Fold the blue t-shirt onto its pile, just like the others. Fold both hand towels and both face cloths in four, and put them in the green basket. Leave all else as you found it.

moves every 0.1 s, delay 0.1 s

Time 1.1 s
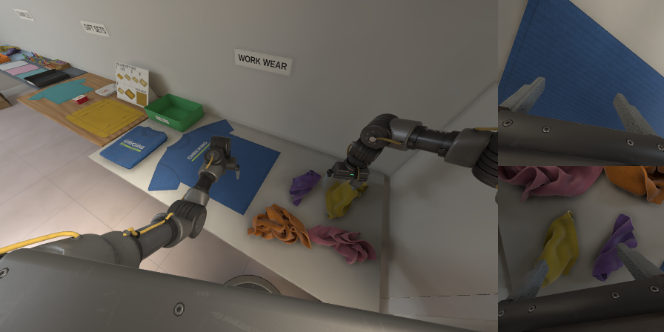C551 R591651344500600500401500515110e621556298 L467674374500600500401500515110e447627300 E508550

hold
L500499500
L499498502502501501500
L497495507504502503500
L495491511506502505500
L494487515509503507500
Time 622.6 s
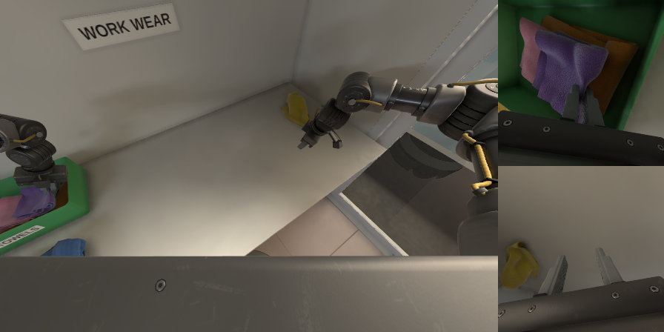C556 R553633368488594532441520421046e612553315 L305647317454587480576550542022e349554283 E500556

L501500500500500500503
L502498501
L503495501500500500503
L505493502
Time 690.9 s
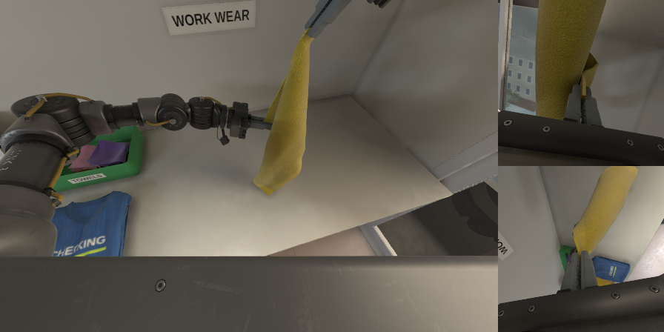C556 R524529340457587525540544419003e605488292 L515591348598521500500500600004e391563320 E500556

hold
hold
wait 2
R500500499501497500500 L496499498500499502500
R500500498502493499500 L491499497500499503500
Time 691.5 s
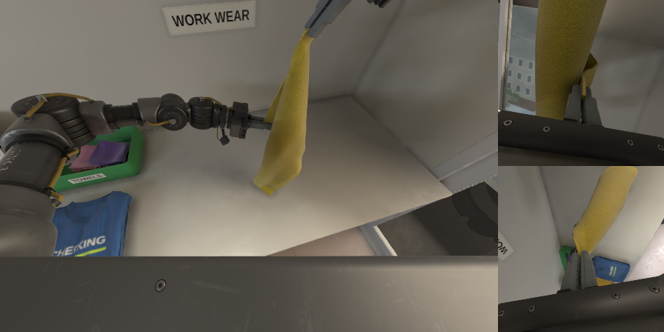C556 R524529340456586525541544420003e605488292 L514591348598522500500500600004e390563320 E500556

R500501497504488498500 L485497495500499505500
R500501497505485497500 L482496493500499507500
R500501496506484496500 L480495493500499507500
R500501496506484496500 L481495494500499507500
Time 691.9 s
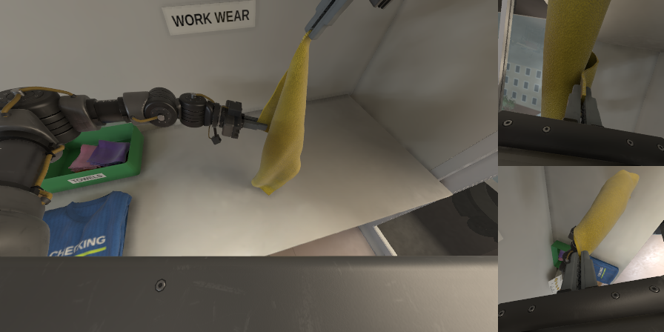C556 R524529339455587522558547433003e606489292 L507590346595530502498500600004e384557318 E500556

R500501496506484497500 L481495494500499507500
R500501496506483497500 L481494493500499508500e487477493
R501501496506483497500 L482494493500499508500e487477493
R501501496506484497500 L482493493500499507500e490478492
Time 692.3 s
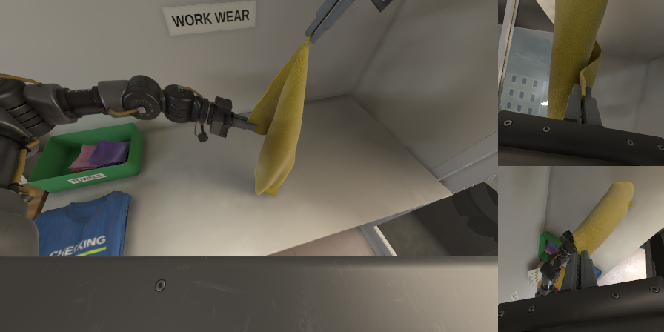C556 R524530337455587519574549454003e607489291 L499587343592540503496500600004e378549314 E500556

R501502496506484497500 L482493493499499507500e491481492
R500501497506484497500 L482492493499499507500
R500501497506484497500 L483492493500499507500
R500502496506483498500 L484491492500499507500
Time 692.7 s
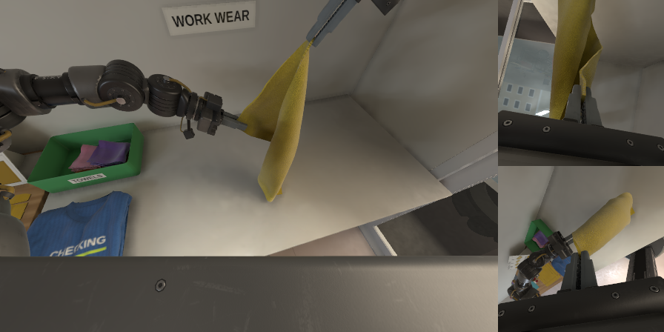C556 R524531336455588516585548477003e607488291 L492584340587549505495500600004e374541311 E500556

R500502496506483498500 L484490492499499507500
R501501496506484498500e500497496 L484490492499499508500
R501501496506484497500 L484490492500499508500
R500501496506484497500 L484489491500499507500
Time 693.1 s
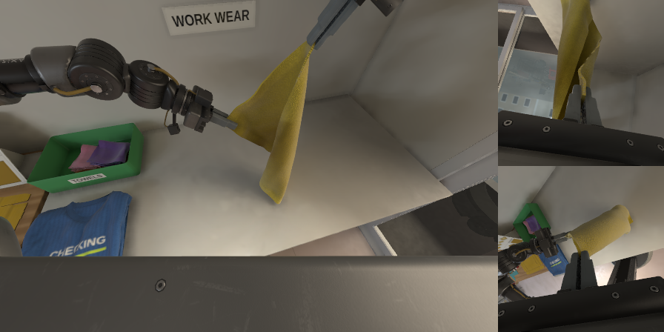C556 R524532334454588512589546502003e607488290 L485580337581558506493500600004e371533307 E500556

R500501496506484498500 L485489491499499507500
R500501496506483499500 L485489492499499507500
R501502496506483499500 L485488492499499507500
R501502496506484498500 L486488491499499507500
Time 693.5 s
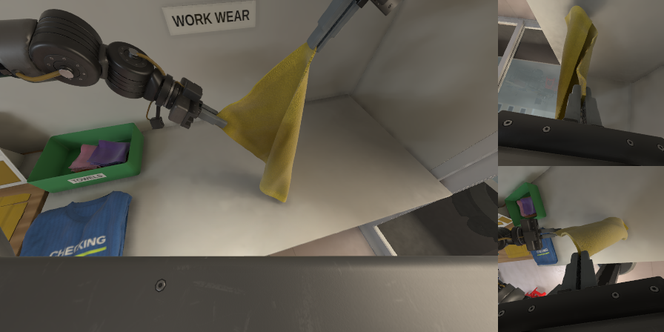C556 R524532333454588509586543527003e607488289 L478576333575566506492500600004e369526303 E500556

R500501496507484498500 L486487491500499508500e499478490
R499501496507483498500 L485487491500499508500e500477489
R500502496506483498500 L486486491499499508500
R501502496506483499500 L488486492499499507500
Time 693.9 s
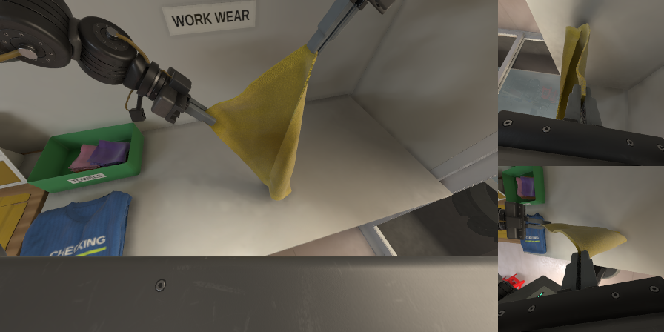C556 R524533331455589506578536551003e607487289 L472570330567574507490500599004e368517298 E500556

R501501497506484499500 L490486492499499507500
R501501497506484499500 L490485492499499507500
R500501496506483499500 L490484491499499507500
R500501496506483499500 L490484491499499507500
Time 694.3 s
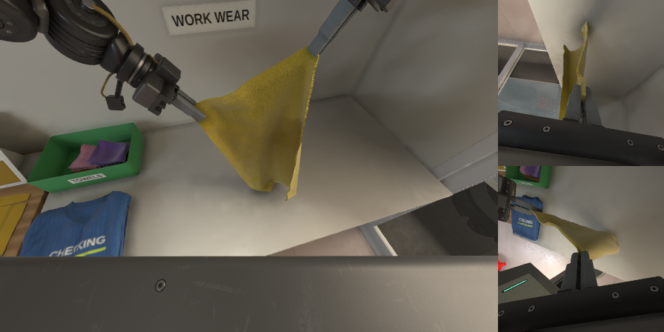C556 R524534330455589503563530571003e607486288 L468564326560580507488500599004e368510294 E500556

R500501496506483499500 L491483490499499508500
R500501496506484500500e500496496 L492482491499499508500
R501502496506484500500 L494482491499499507500
R502502496506484499500 L495482491499499507500
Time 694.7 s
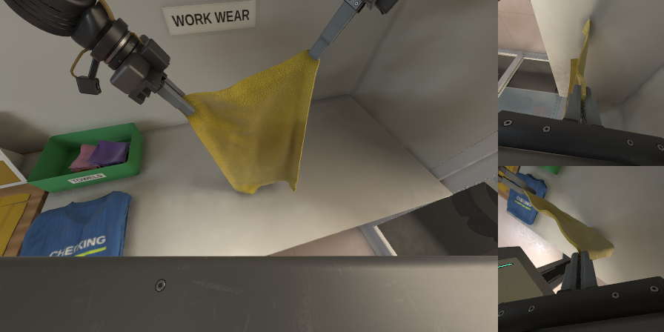C556 R524535328455589500544522587003e607485287 L465557322551586507487500599004e371502291 E500556

R501502497506483499500 L495482491499499507500
R500501497506483500500 L495482492499499507500e512478490
R500501496506483500500 L496482492499498507500
R500501496506483500500 L497482492499498507500
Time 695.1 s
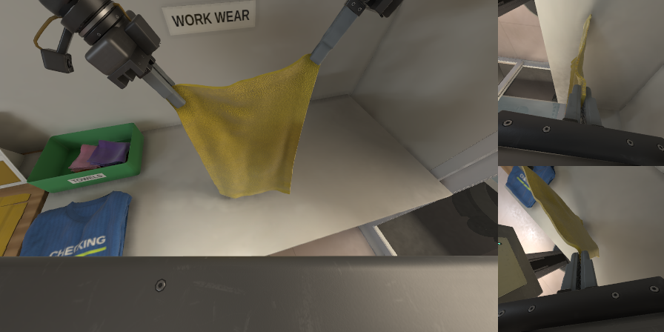C556 R525535327456590497522514597003e606484286 L463549319542591506485500599004e375493287 E500556

R500501496506483500500 L498481491499499507500
R500502496506484500500 L498481491499499508500
R500502496506483500500 L498481492499499508500
R501502496505484500500 L499482492498499507500
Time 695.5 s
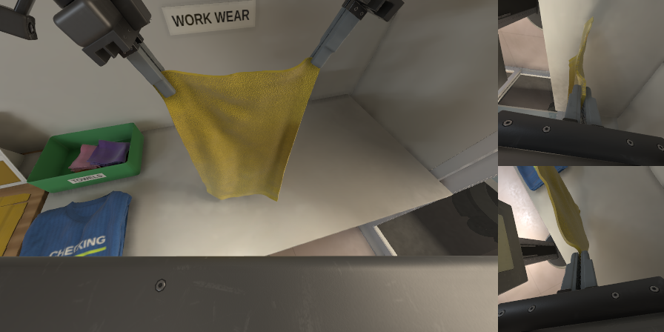C556 R525536325457590494497505600003e606483286 L462541315531595506484500599004e381485283 E500556

R501501497504487500500 L499485493499499505500
R500501498504490500500 L499489495499499504500
L500494498
hold
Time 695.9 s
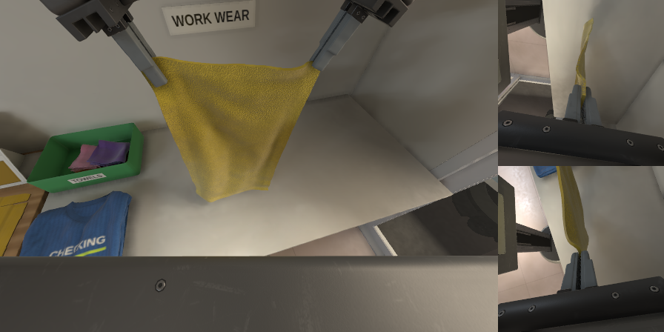C556 R525536325458591493483500599003e605483286 L461536313526597504482500598004e386480281 E500556

hold
L500500500
hold
hold
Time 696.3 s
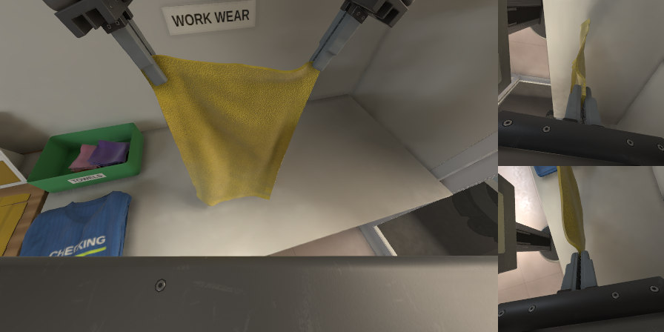C556 R525536325458591493483500599003e605483286 L461536313526597504482500598004e386480281 E500556

hold
hold
hold
hold
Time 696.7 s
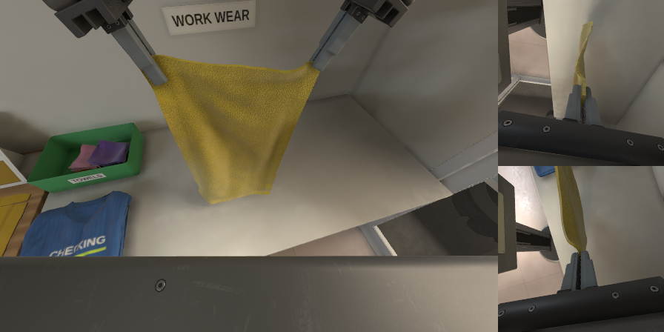C556 R525536325458591493483500599003e605483286 L461536313526597504482500598004e386480281 E500556

hold
hold
hold
hold
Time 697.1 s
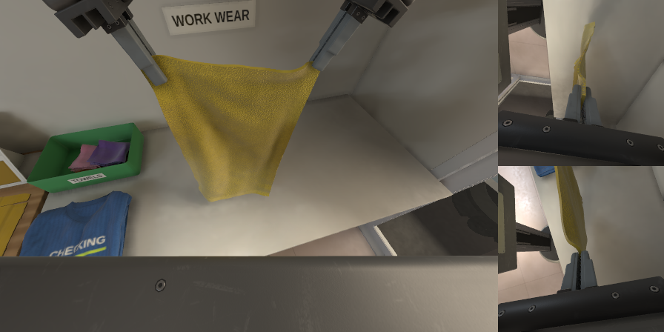C556 R525536325458591493483500599003e605483286 L461536313526597504482500598004e386480281 E500556

hold
hold
hold
hold
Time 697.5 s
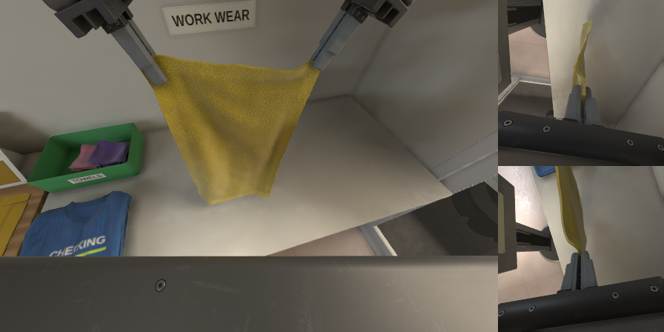C556 R525536325458591493483500599003e605483286 L461536313526597504482500598004e386480281 E500556

hold
hold
hold
hold
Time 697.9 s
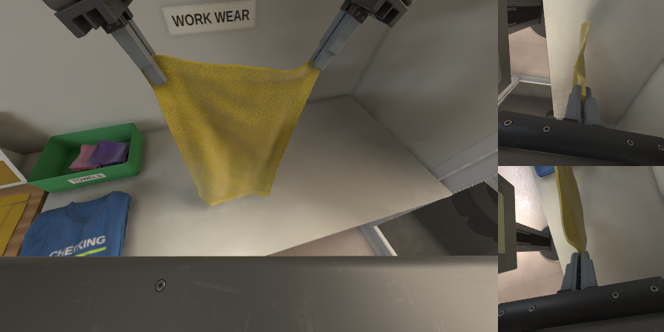C556 R525536325458591493483500599003e605483286 L461536313526597504482500598004e386480281 E500556

hold
hold
hold
hold
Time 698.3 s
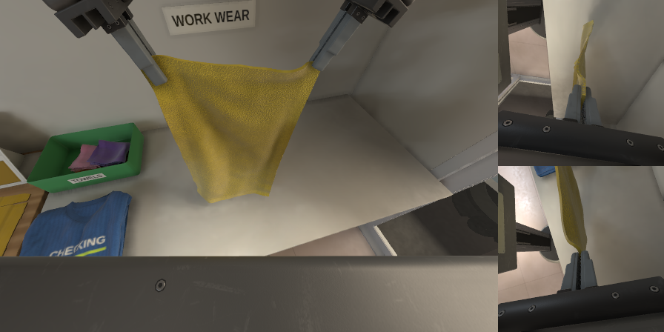C556 R525536325458591493483500599003e605483286 L461536313526597504482500598004e386480281 E500556

hold
hold
hold
hold
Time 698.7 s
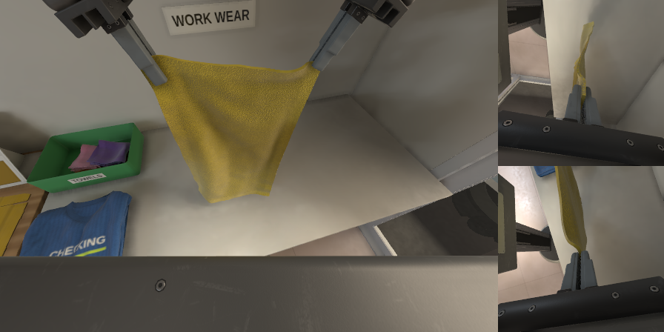C556 R525536325458591493483500599003e605483286 L461536313526597504482500598004e386480281 E500556

hold
hold
hold
hold
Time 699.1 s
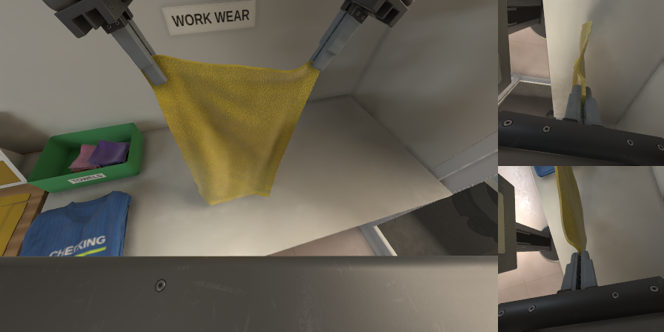C556 R525536325458591493483500599003e605483286 L461536313526597504482500598004e386480281 E500556

hold
hold
hold
hold
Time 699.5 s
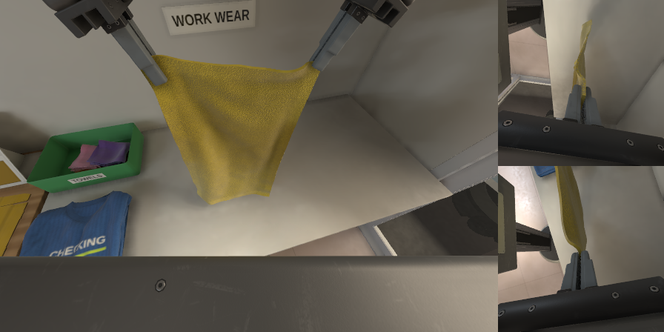C556 R525536325458591493483500599003e605483286 L461536313526597504482500598004e386480281 E500556

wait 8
R500501503 L499502503500500501500
R500502506 L498504506500500503500
R500504510 L497507510500500504500
R500505514 L497509513499500505500
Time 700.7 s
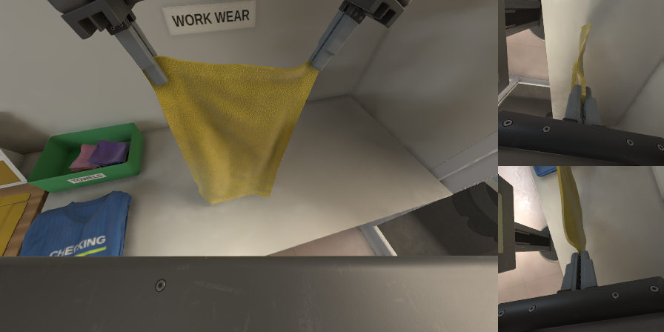C556 R525537327458591493483500599003e604483287 L461538316522597504483500599004e388480283 E500556

R499506515 L496510514499500505500e513496505
R498507515 L496510515499500505500
R498507515 L496510515500500504500
R498507515 L496510514500500504500
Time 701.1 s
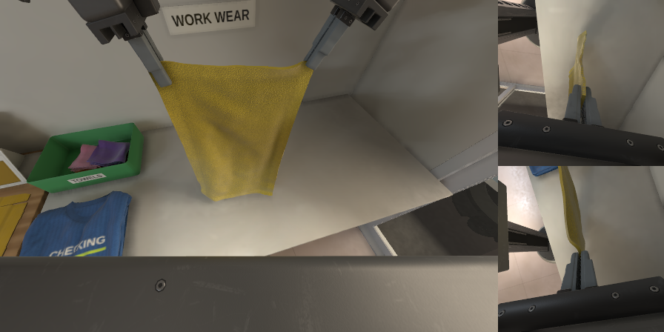C556 R524540333458591493483500599003e601484290 L459542322516599503483500599004e393479285 E500556

R498507516501500500500 L496510515501499503500
R497507516502499500500 L496509516501499503500
R497507516503500500500 L497509516502500502500
R497508516 L497509516
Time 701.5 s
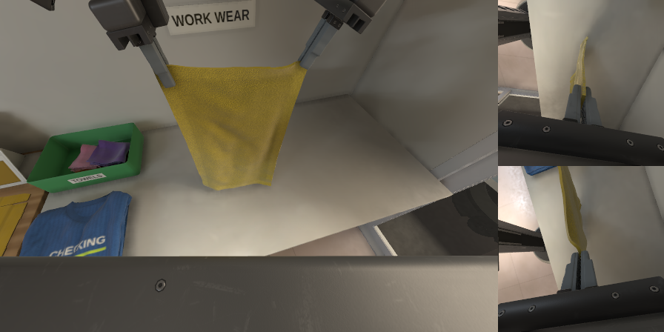C556 R523543340458591495482498598003e598485294 L458546328512599504483498598004e397479289 E500556

R497508516502500501500 L497510516502500501500
R497508516502500501500 L497509516502500502500
R498507513 L498507513
R499505509501500500500 L499505510501500501500
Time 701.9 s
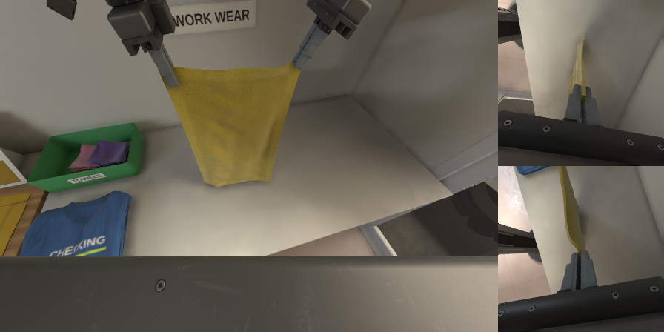C556 R522546346457590496483496598003e595487297 L457550335510599506483496598004e399481292 E500556

R499502504
R499500501501500500500
L500500499
hold
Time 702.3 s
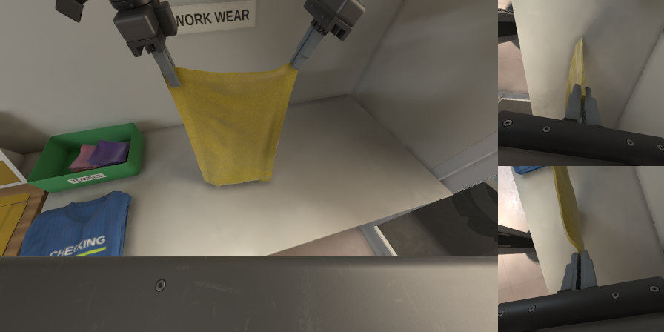C556 R522547348457590497483495598003e595487298 L456551336510599507483495598004e399481293 E500556

hold
hold
hold
hold
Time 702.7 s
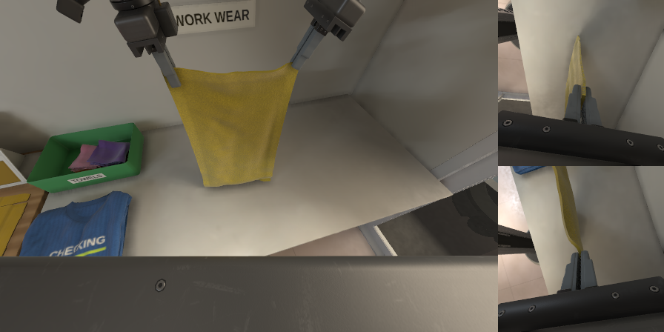C556 R522547348457590497483495598003e595487298 L456551336510599507483495598004e399482293 E500556

hold
hold
hold
hold
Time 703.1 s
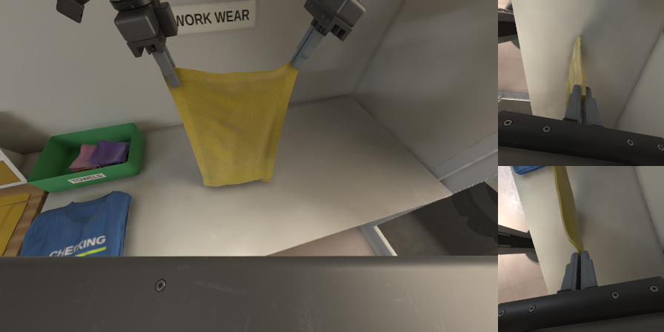C556 R522547348457590497483495598003e595487298 L456551336510599507483495598004e399482293 E500556

hold
hold
hold
hold
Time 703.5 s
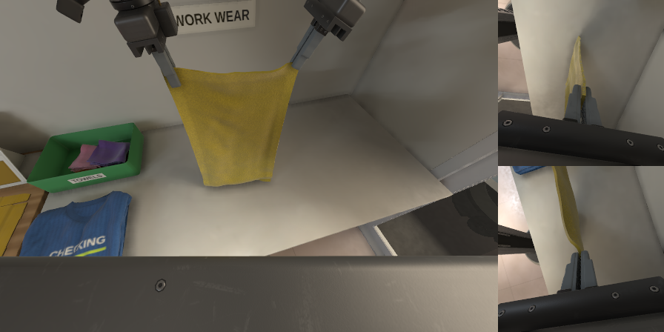C556 R522547348457590497483495598003e595487298 L456551336510599507483495598004e399482293 E500556

hold
hold
hold
hold
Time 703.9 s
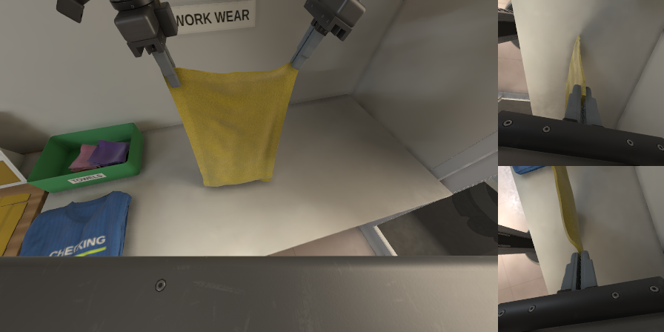C556 R522547348457590497483495598003e595487298 L456551336510599507483495598004e399482293 E500556

hold
hold
hold
hold
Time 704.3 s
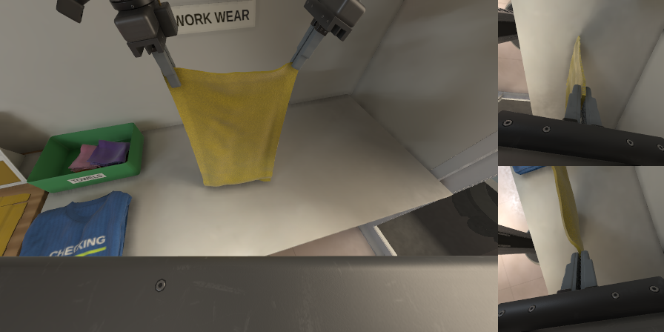C556 R522547348457590497483495598003e595487298 L456551336510599507483495598004e399482293 E500556

R500486498 L500486498e506485485
R501473495 L501473495e510477477
R502468486 L502468486e508480477
R504472477499500500500 L503471478
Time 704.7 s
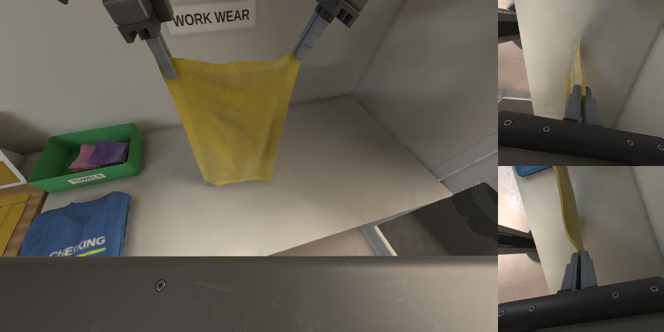C556 R522539345457590497483495598003e594483294 L457542334510599507483495598004e402475286 E500556

R505479471 L505478472499500500500
R506485468e515491479 L506486468
R507493466498500499500 L506493466498499500500
R506498466 L506498466
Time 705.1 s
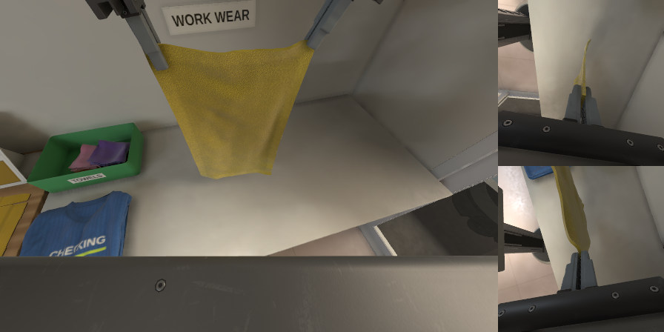C556 R524532332458591496483496598003e600480286 L459536321510599505483496598004e400472279 E500556

R504502472498499500500 L505502472498500500500
R503506482 L503506482
R500511500 L500511499
R497516516500500500500 L497516516500500500500e498506509
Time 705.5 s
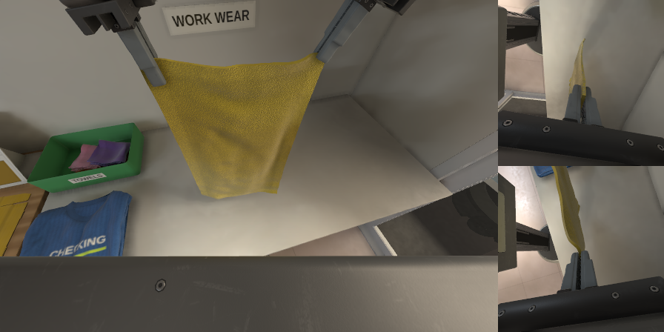C556 R525534325458591495482498598003e605482285 L460538314510599504483498598004e397473280 E500556

R494518531501500500500 L494519531501500500500e502507514
R493519539 L493519540e505509518
R492521544502500500500 L492521544502500500500e507511522
R492523545503500501500 L492523545503500500500e507513522
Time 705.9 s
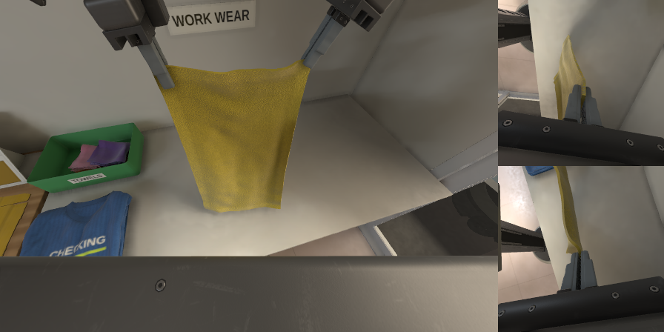C556 R523542339458591495482497598003e598484293 L458546328510599505483497598004e399477286 E500556

R492526544505500501500 L492525544505500501500e506514522
R493528543506500500500 L492528543506500501500e505515522
R493530542507500500500 L493530542507500501500e502519524
R493532540508501501500 L493532540508499501500e500522524
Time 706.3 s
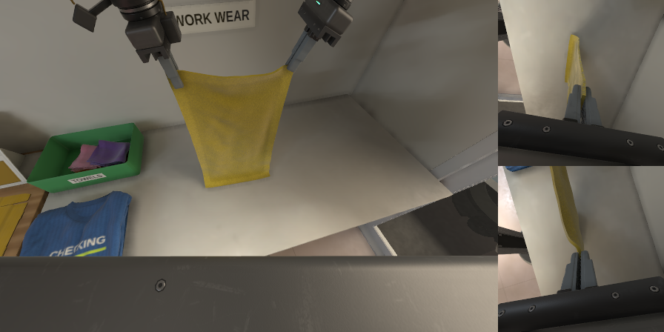C556 R520554358458591502482490598003e590490303 L455558346508599512483490598004e401483296 E500556

R493534539508501501500 L493534539508499501500e501523523
R493535539508501500500 L493535539508500501500e502522521
R493535539508500500500 L493535539507500501500
R493536538507500501500 L493536539507500501500
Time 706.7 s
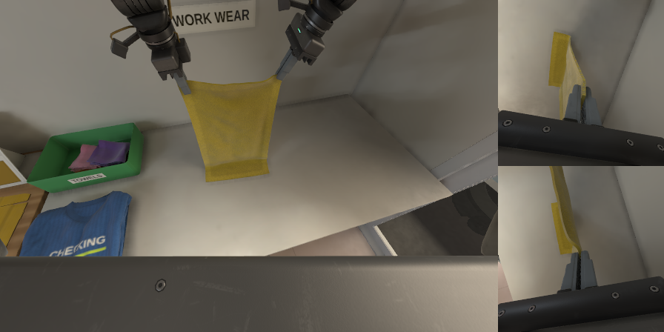C556 R517568374457590511483479596003e585499312 L452572362507597521483480596004e402493305 E500556

R493537539507501501500 L493537539508500501500
R493537538507501500500 L494536538508500501500
R493536537508500500500 L494536537507500501500
R494535535508500501500 L494535535507500501500e508525517
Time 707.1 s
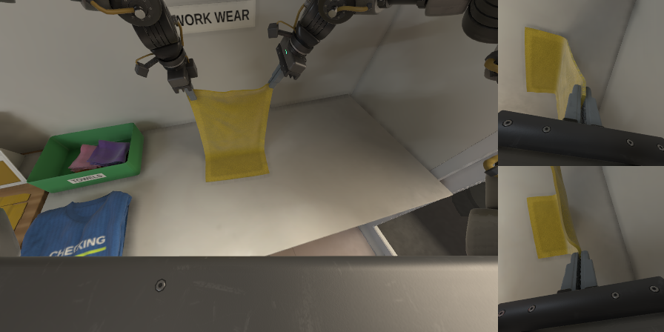C556 R514584390457588520483470594003e577511320 L449588378505595530483471594004e404504314 E500556

R494534533507501501500 L494534534507500501500e508524515
R495532532506501500500 L495532532507500501500e505529516
R495529528505501500500 L495529528506500501500
R495526524505501500500 L495526524505500501500
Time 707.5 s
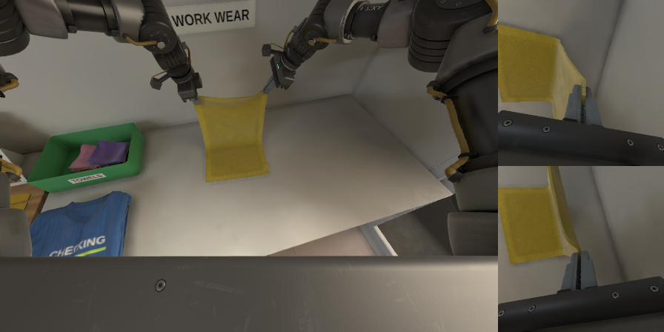C556 R512598403457586527484463592003e569524326 L447602391504592538484463591004e407515320 E500556

R496519517504500501500 L496519517504500500500
R499511510503500500500 L499511510503500500500
R500504504 L500504504
Le499504501
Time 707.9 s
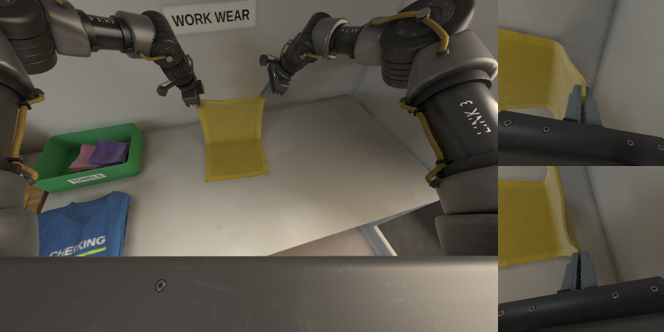C556 R511604408457585530484460590003e566530328 L446608396503591542484459590004e408521322 E500556

hold
R500500500
hold
hold
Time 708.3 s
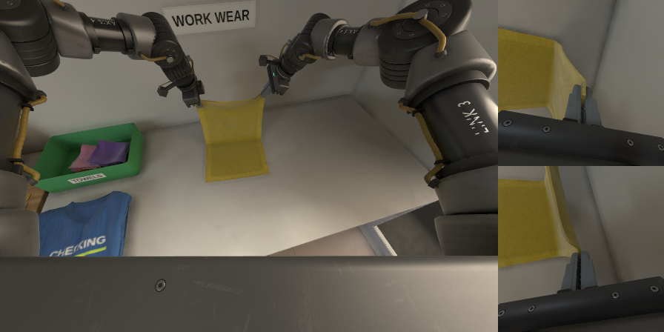C556 R511604408457585530484459590003e566530328 L446608397503591542484459590004e408521323 E500556

hold
hold
hold
hold
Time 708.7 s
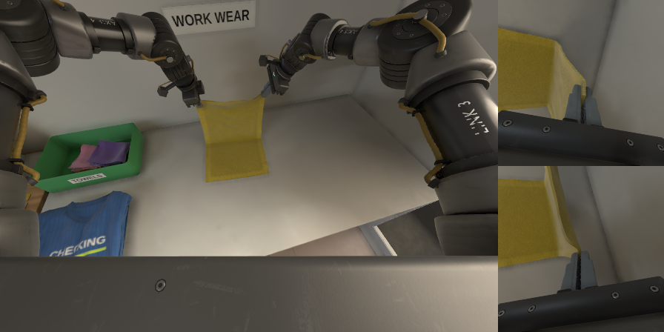C556 R511604408457585530484459590003e566530328 L446607397503591542484459590004e407521323 E500556

hold
hold
R500503501 L499503504
R499507503501501501500 L497507509501501500500
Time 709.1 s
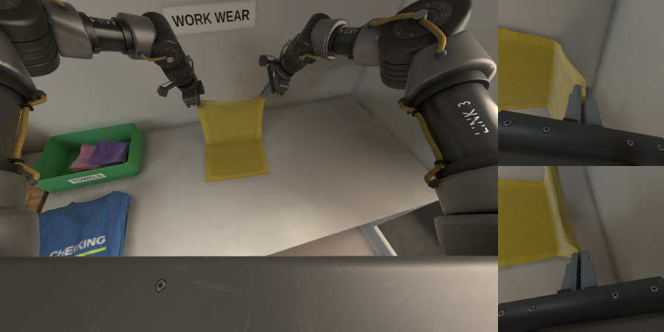C556 R511604408457585531484459590003e566530328 L446608397503591542484459590004e408522323 E500556

R498513504 L496513511
R498516503501502500500 L496516510501501500500
R497517499502502500500 L497517504502501500500
R498517493503501500500 L498517496503501500500e490514501
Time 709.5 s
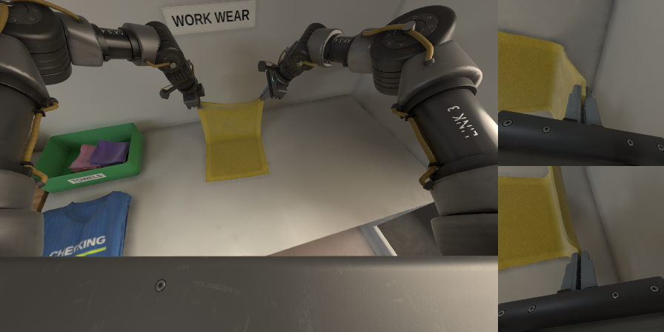C556 R510611409457584533486458590003e566535328 L444614401504590543486458590004e408527324 E500556

R500516485503500501500 L499516486503501500500e482514498
R501515478503500501500 L501515478503501500500e481511497
R503516475503500501500 L501516475503500500500
R502517474503500500500 L502517475503500500500
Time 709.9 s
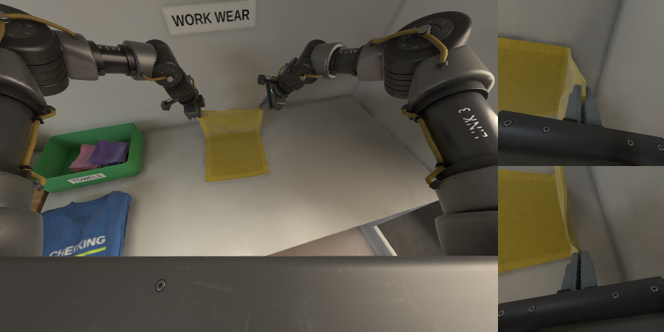C556 R510617402456582537487454588003e574535328 L444621393504588547486454588004e401531323 E500556

R503519474503500500500 L502518475503500500500
R502519475503500501500 L501518475503500501500
R503519475503500501500e522513497 L501518475503500501500
R503519474503500501500e523520497 L502519474503500500500
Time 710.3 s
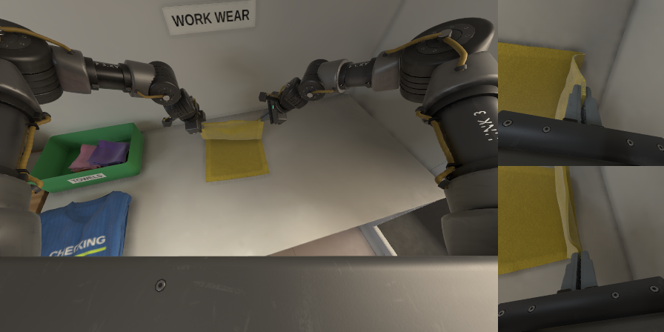C556 R511625391456580540487450586003e583538327 L445629383504586551487450586004e396535322 E500556

R504519474503500500500e519518497 L503519475503501500500
R504519475503500500500 L503519476503501500500
R502519476503500500500 L502519477503500500500e492521499
R503520477503500501500 L502518478503500500500e493523500
